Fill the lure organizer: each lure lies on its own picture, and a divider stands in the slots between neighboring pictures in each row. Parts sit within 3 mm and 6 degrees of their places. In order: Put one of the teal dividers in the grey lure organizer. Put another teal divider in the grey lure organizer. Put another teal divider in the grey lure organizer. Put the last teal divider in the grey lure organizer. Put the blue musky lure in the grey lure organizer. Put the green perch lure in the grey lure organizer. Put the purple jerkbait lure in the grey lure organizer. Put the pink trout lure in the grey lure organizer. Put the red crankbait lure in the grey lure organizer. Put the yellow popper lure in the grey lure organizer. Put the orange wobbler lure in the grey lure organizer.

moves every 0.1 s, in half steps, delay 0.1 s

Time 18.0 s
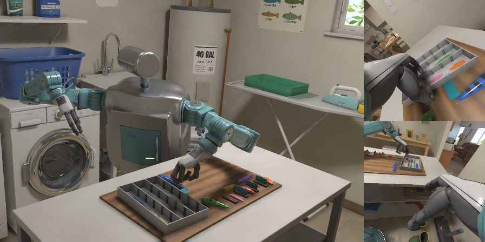C517 R405626617545588512526500403096t515488623i521606624m504606625e333615685 L511644542490599509582503558024t516481608i517429606m506456572e570625606

L500500515495564496500t500501498i499495501m500500503
L500500516495564496500t500503499
L498502516495566496500i499494502
L498502516494566498500
L500500516494564498500
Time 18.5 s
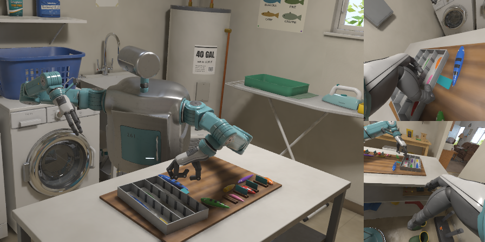C517 R405626617545588512526500403096t515488623i521606624m504606625e333615685 L511644546497600508600503502025t516481606i516425607m506457574e560624599

L500500516494564498500
L500500516496564499500e461476483
L500502516496564499500e467464485
L502500517494562500500e474462489
L500500516493560502500e479458492
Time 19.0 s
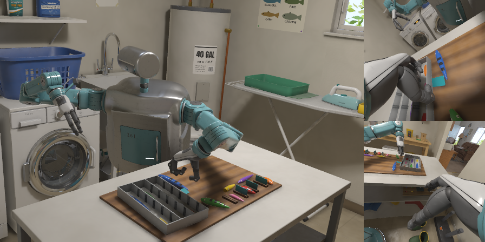C517 R405626617545588512526500403096t515488623i521606624m504606625e333615685 L511644551501600503581501441025t516481606i516425608m506456574e551617595

L500502515496554501500e482452497
L501506511498544501500e484462498
L502512507499530502500e488478499
L501520504500516500500e494492498
L499522502e502500501
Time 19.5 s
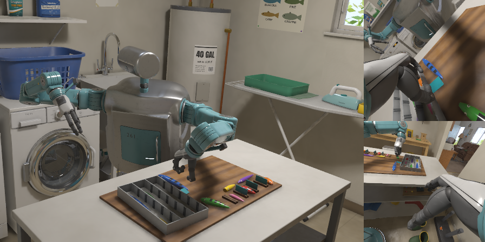C517 R405626617545588512526500403096t515488623i521606624m504606625e333615685 L512647554500600501556501417025t516481606i516425608m506456574e547609594

L500516500
hold
hold
hold
L494516498500496500500
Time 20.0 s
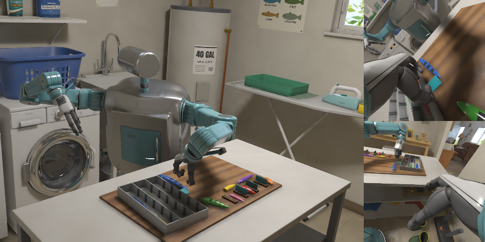C517 R405626617545588512526500403096t515488623i521606624m504606625e333615685 L512649554500600501556501417025t516481606i516425608m506456574e548610594

L490534497500492500500
L490542497500490500500
L492540498500492500500
L496536499499494502500
L498532499
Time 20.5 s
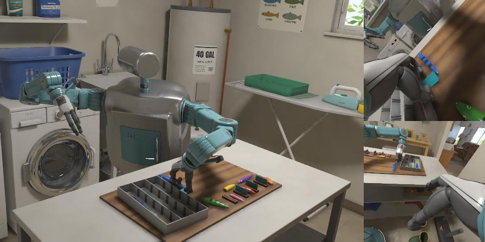C517 R405626617545588512526500403096t515488623i521606624m504606625e333615685 L509658553500600501561501421025t516481606i516425608m506456574e549615594

L500526500500500500500
L500520500
L498512499
L500504500
hold
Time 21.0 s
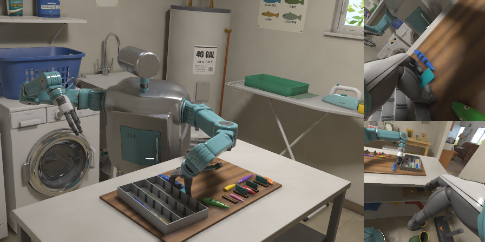C517 R405626617545588512526500403096t515488623i521606624m504606625e333615685 L509663553499600501561501421025t516481606i516425607m506456574e550617594

hold
L500502500
hold
hold
L500502500501500502500
L500504500503500503500
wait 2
L500504500499500498500
L500504500497500497500
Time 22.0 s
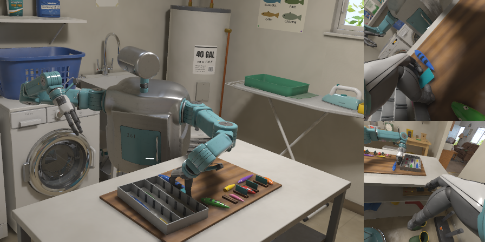C517 R405626617545588512526500403096t515488623i521606624m504606625e333615685 L509663553499600501561502421025t516481606i516425607m506456574e549617594

hold
hold
L501504498502500501500
L501504498503500503500t501500501
hold
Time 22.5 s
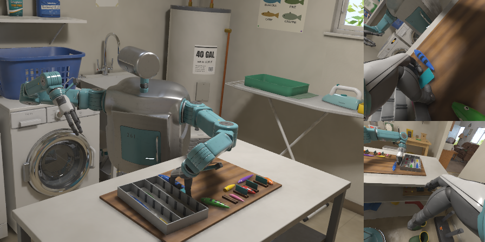C517 R405626617545588512526500403096t515488623i521606624m504606625e333615685 L509663553499600502561502421025t516481606i516425607m506456574e549617594

hold
L500506500499500498500
L500506500497500497500
hold
hold
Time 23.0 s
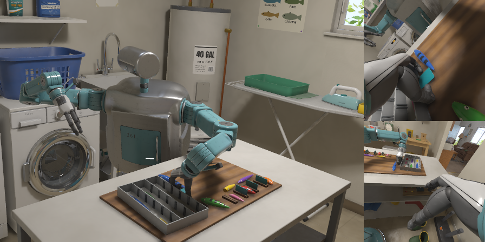C517 R405626617545588512526500403096t515488623i521606624m504606625e333615685 L509663553499600500561500421025t516481607i516425607m506456574e550617594

Lt500498500i500502500
Lt501492500i501508501
Lt501489500i501511501
Lt501490500i501511501
Li501505500
Lt500501500i500501500
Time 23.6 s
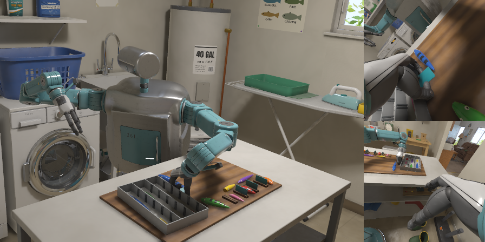C517 R405626617545588512526500403096t515488623i521606624m504606625e333615685 L509663553499600500561501421010t517471606i518436607m506457574e550617594

Lt499504499i500502499m500500498
Lt499503499m500500497
Lt500500499i501504499m500500497
Lm500500497
Lt501499500m500500497
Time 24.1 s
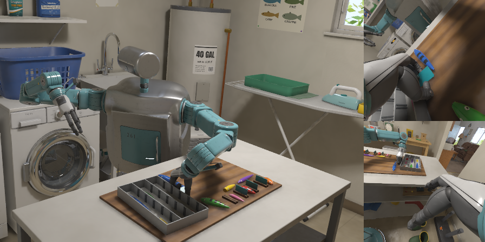C517 R405626617545588512526500403096t515488623i521606624m504606625e333615685 L509663553499600500561501421010t517472605i518438606m506456571e550617594

Lt501499500i500503500m500500497
Lt500499500m500500497
Lt500498500m500500497
Li500502500m500500497
Lt500498500i500502500m500499498
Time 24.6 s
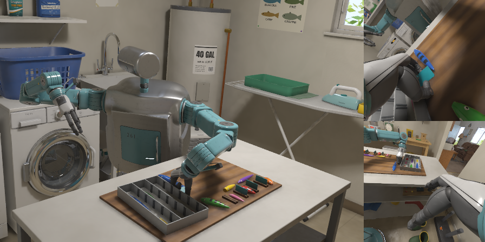C517 R405626617545588512526500403096t515488623i521606624m504606625e333615685 L509663553499600500561501421007t517471605i518441606m506456566e550617594

L500502500t500498500i500503500
L500496500e500490500
L500486500
L500474500i500502500m500500501
L500466500m500501502
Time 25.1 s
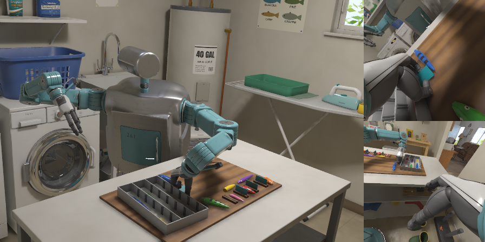C517 R405626617545588512526500403096t515488623i521606624m504606625e333615685 L509661553499600500561501421005t517469606i519443607m506455565e550615595

L500460500i499496501m500501503
L500458500t500500501m500501504
L500456500m500500504
L500462500i499497500m500500506
L500478500i500498500m500500505
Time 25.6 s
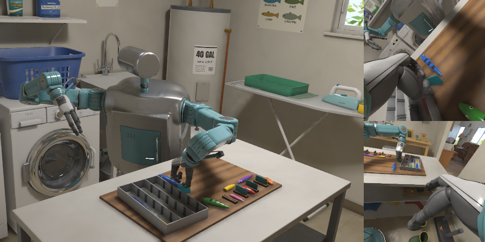C517 R405626617545588512526500403096t515488623i521606624m504606625e333615685 L509650553499600500561501421006t517469606i518439608m506457570e548611595

hold
L500500500
hold
Lt500501502i500500501m500500502
Lt501509511i498488513m499498516
Lt501525518i499472518m498481539
Lt498535515i503462513m497451547
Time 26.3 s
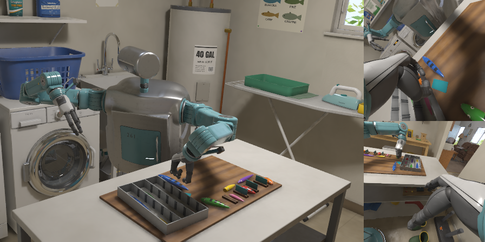C517 R405626617545588512526500403096t515488623i521606624m504606625e333615685 L509648553499600500561501421023t518478617i516425621m505455591e548610594

Lt498533507m499442535
Li506484499m502455514
Lt499509499i505494500m503480502
Lt499504499i503498500m502491499
Li501499500
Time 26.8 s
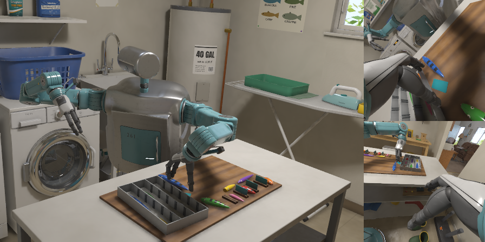C517 R405626617545588512526500403096t515488623i521606624m504606625e333615685 L509648553499600500561501421096t516511623i524395625m506397626e548610594

Lt500498501i500501501m500499500
L500490500500496500500t500492501i500506500m500507499
L502478501500488500500t500488501i500512501m500512500
L502478501500476500500t500487501i500511500m500511500
L502488499500464500500i500511499m500512500
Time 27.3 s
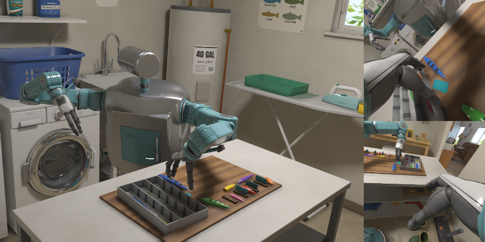C517 R405626617545588512526500403096t515488623i521606624m504606625e333615685 L510645553500600500568500427081t515502624i523406626m506405625e550609595

L502496499500454500500i500511500m500512500
L504500499500450500500i500512500m500512500
L504502499500450500500t499500498i500513500m500512500
L504502499499448502500t499494499i500512500m500512500e552496529
L504502499499448502500t500491499i500512500m500512500
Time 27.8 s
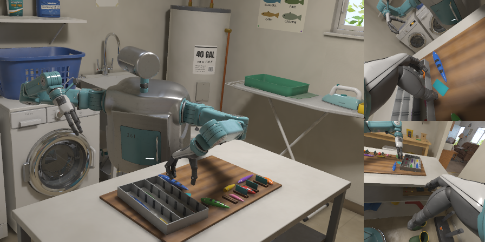C517 R405626617545588512526500403096t515488623i521606624m504606625e333615685 L510645553500600500591500459059t515496625i523423625m506421625e563610602

L504502501500448500500t500491500i500512500m500512500
L504504499500448500500t500489500i500512500m500512500
L504502499500448500500t500488500i500512500m500512500
L504502499500448500500t500488500i500505500m500505500
L504502499499448502500t500488500i500505500m500506500
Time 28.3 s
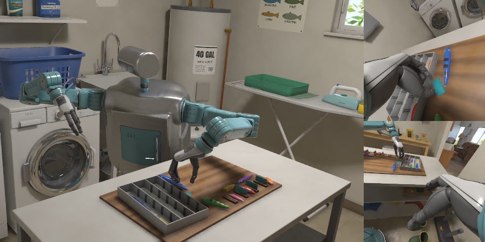C517 R405626617545588512526500403096t515488623i521606624m504606625e333615685 L511646553500600500599500511023t515478625i524441626m506440626e574610610

L504502499499446502500t500488500
L504502501500442500500t500490500i500501500m500501500
L504502501500440500500t500496499i500503499m500503499e522492525
L504504499502440501500t500497500i500500499m500501500
L504502499502440501500t500497499i500501499m500502499
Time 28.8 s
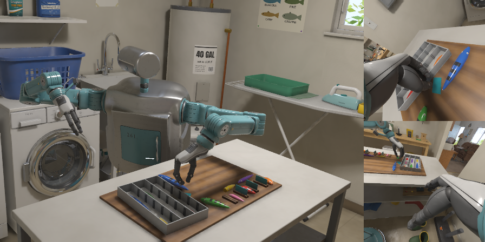C517 R405626617545588512526500403096t515488623i521606624m504606625e333615685 L513646553500600500584500555008t515467624i524444625m506443625e581610617

L504502499500438500500t501493498i500502499m500502499
L504502499500438500500t500497500i500499501m500499500
L504504499500440500500t500498500i500499501m500501500
L504502499499448502500t500495499i499501500m500503499
L504502499499454502500t500501500i500499500m500499500e493488494
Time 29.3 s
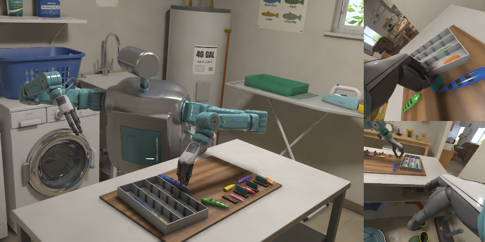C517 R405626617545588512526500403096t515488623i521606624m504606625e333615685 L514647553500600500539500592002t516462624i523444625m506445625e582609618

L502502501500464500500
L500500500500474500500i501499500
L500500500500486500500
hold
hold
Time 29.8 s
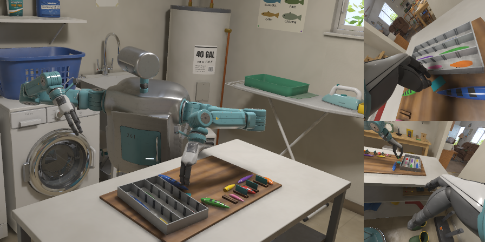C517 R405626617545588512526500403096t515488623i521606624m504606625e333615685 L514647552500600500520500598005t515463624i524444625m506443625e580607617

L500514500498500499500
L500528500496500501500
L502534501493500502500
L500532500493500502500
L500526500496500501500
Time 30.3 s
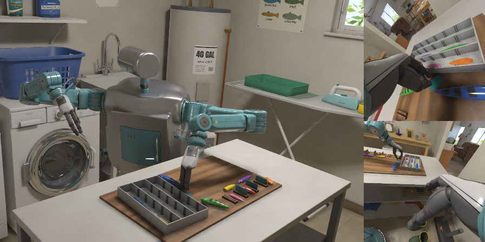C517 R405626617545588512526500403096t515488623i521606624m504606625e333615685 L514654552499600495520505598005t515463624i524444625m506443625e582610618

L500520500
L500516500498500499500
L500512500
L500506500
hold
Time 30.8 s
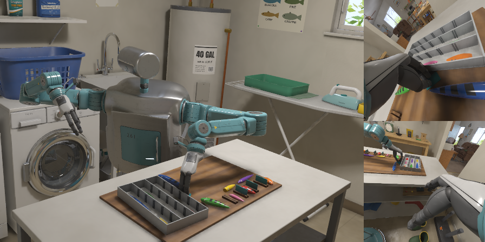C517 R405626617545588512526500403096t515488623i521606624m504606625e333615685 L514657552499600494520506598005t515463624i524444625m506443625e582611618

hold
L500502500
hold
hold
L500504500t500500501
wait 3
Lt499501500
hold
hold
Lt500502500
hold
hold
L500506500t500502501
hold
hold
L509506498
L518506497500502500500
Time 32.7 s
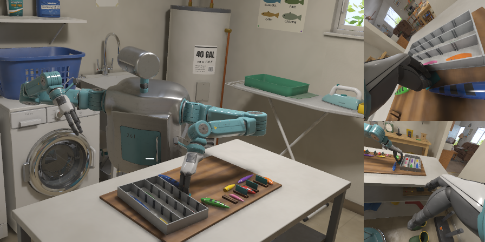C517 R405626617545588512526500403096t515488623i521606624m504606625e333615685 L514657552499600494520506598005t515463624i524444625m506443625e582611618

L522506496500504500500t499502501
L523506498500504500500
L521508498500504500500
L521508498
L521508498502504499500t499503500
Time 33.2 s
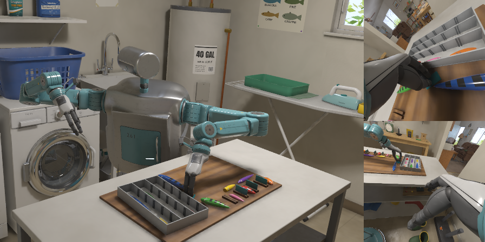C517 R405626617545588512526500403096t515488623i521606624m504606625e333615685 L519657551498600493523507597004t516462625i524444625m506443625e585613622

L521508498
L515506498500502500500t498504500
Lt498504501
Lt498504501
L500506500
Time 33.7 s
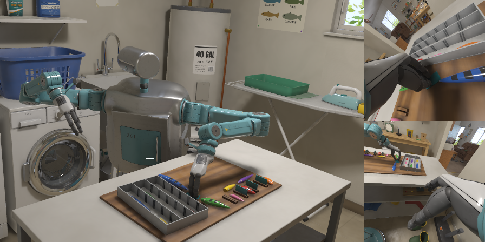C517 R405626617545588512526500403096t515488623i521606624m504606625e333615685 L522657551498600494525506597005t515463624i524444625m506443625e587613623

hold
L501508498505500497500
L501508496516500496500
L501508498518500497500t500504501
hold
L502506501502500499500
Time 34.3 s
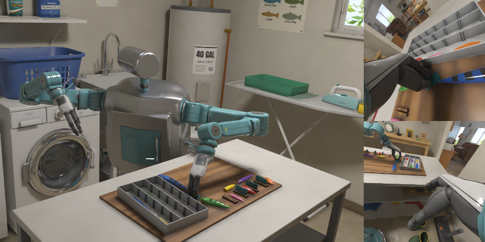C517 R405626617545588512526500403096t515488623i521606624m504606625e333615685 L522658551500600502525498597005t514463624i524444625m506443625e584612620

hold
hold
L500506500505500497500t500502501i500499501e495492495
L500506500509500496500e492486492
hold
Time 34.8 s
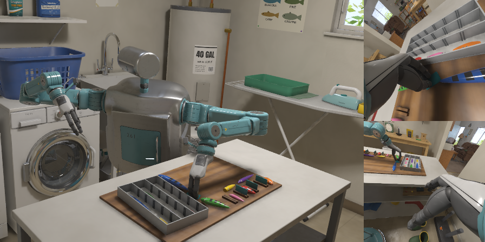C517 R405626617545588512526500403096t515488623i521606624m504606625e333615685 L522657551502600506525494597007t515466625i524444625m506443625e583611619

Lt501499500
Lt501498499
Lt500497499
Lt500498499
Li500498501
L502508501498500499500
L505508505498510501500
L512508516498528501500i500497500
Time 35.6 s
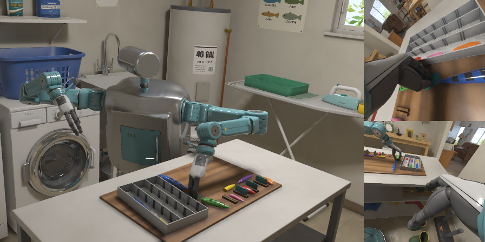C517 R404626617545588512526500403096t515488623i521606624m504606625e333615685 L522657551501600504527496596005t515463624i523444626m506443625e584611620

L518508524500542500500
L520508526502546499500i501497500
L520506524502546499500
L520506524502548499500
L520506526500548500500
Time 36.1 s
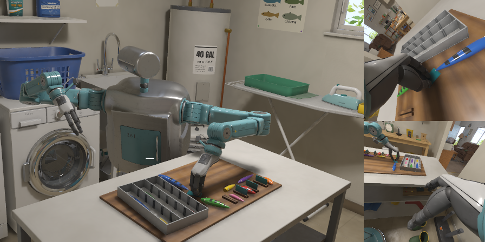C517 R405626617545588512526500403096t515488623i521606624m504606625e333615685 L527657557503600503563496578005t515463624i524443625m506443625e589614627

L518506526500548500500i501498501
L510506530502550499500
L497506534502552499500
L484508537501552498500
L475508539501550498500i500498501
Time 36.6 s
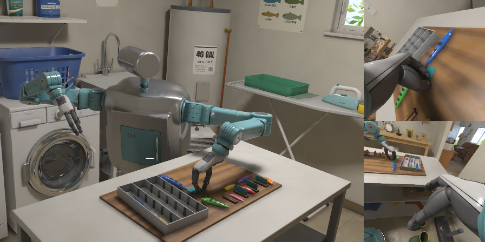C517 R405626617545588512526500403096t515488623i521606624m504606625e333615685 L528657564504600501588496547005t515463624i524443625m506443625e590615629

L470506540502548499500
L469506539502548499500
L469506539502548501500
L470506542502548501500e490488483
L470506540501548498500i501496502e488490482
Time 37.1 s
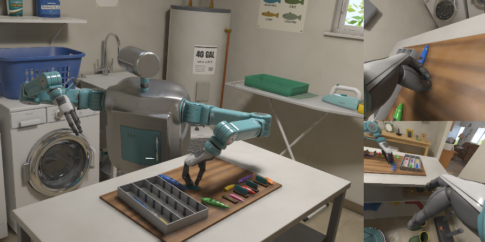C517 R405626617545588512526500403096t515488623i521606624m504606625e333615685 L521658574504600500600496506005t515463624i524444625m506443625e588614626

L469504539501548498500i500499500e487494480
L469504539502548501500m500499501
L469504539502548501500
L469504539500548500500m501498502
L469504539501548498500i501498501
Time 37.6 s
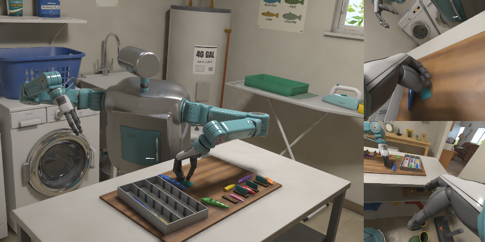C517 R405626617545588512526500403096t515488623i521606624m504606625e333615685 L513658584504600498593496464004t515463624i523443625m506445624e584613619

L471504538501546498500m501496503
L474504534502540501500
L481504526502530501500m500498501
L490504514500516500500
hold
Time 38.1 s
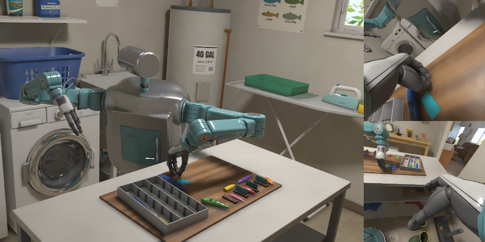C517 R405626617545588512526500403096t515488623i521606624m504606625e333615685 L507658592503600497576496436004t515463624i524444625m507444625e579612614

hold
Li501496501
L500502500t500503500i501493501m499495500
L500488500500496500500t500508500i502486501m499488500e499486502
L501472498500488500500t500512500i502483500m499483499e504484507
L504462493500468500500i499489500m500490500
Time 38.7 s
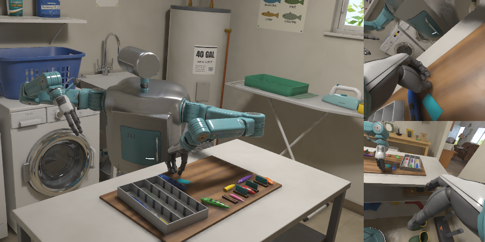C517 R405626617545588512526500403096t515488623i521606624m504606625e333615685 L507655592503600497578495438021t515469624i525433626m506434625e580610615

L508464488502452501500i499497499m501497500
L509478484502442501500i499502500
L509490482499440502500
L509498484499440502500
L509498484499442502500
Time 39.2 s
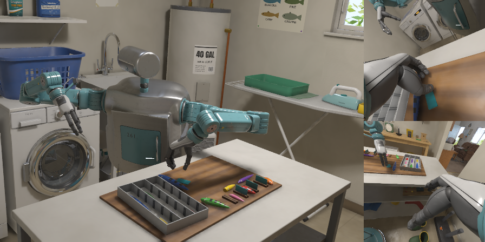C517 R405626617545588512526500403096t515488623i521606624m504606625e333615685 L509650588504600499599496483030t515475624i524430626m507430625e586611623

L509500484500442500500
L509500484500440500500
L509500484499440502500
L509500484499440502500
L508500486499440502500
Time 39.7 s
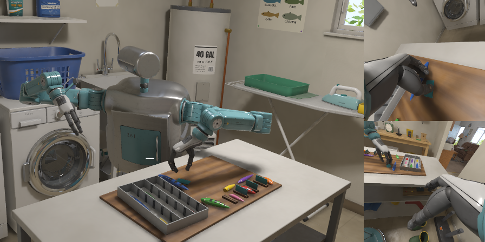C517 R405626617545588512526500403096t515488623i521606624m504606625e333615685 L511650583503600501591497542030t515475624i524431626m507430625e591613630

L508498486499440502500
L508498486500440500500
L509500484500442500500
L508500486499444502500
Re501500498 L508500486499446502500e496488493
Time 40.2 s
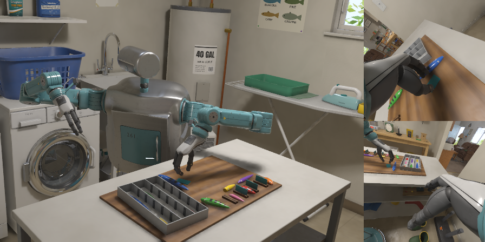C517 R405626617545588512526500403096t515488623i521606624m504606625e333615685 L513650579501600502557498582030t515475624i524431626m507430625e591614631

L505500489500456500500
L504498493500468500500
L503500497500484500500
hold
hold
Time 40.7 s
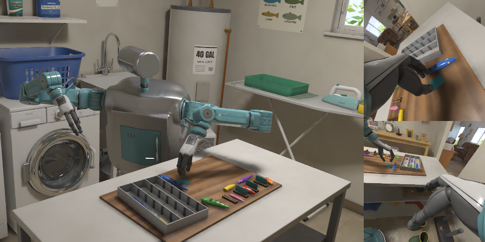C517 R405626617545588512526500403096t515488623i521606624m504606625e333615685 L514650578501600501540498591030t515475624i524431626m507430625e590612629

L500500500500500500500
hold
L500510500
L500524500
L500532500
L500532500
L500528500
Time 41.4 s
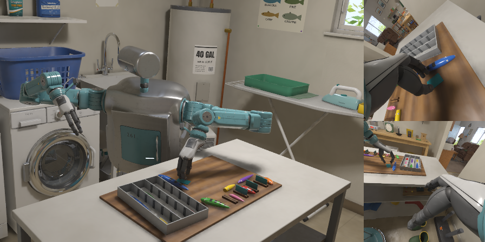C517 R405626617545588512526500403096t515488623i521606624m504606625e333615685 L514654578501600502540498592030t515475624i524431626m507430625e590613630

L500520500
L500512500
hold
hold
Li499500500
L500504500498500499500
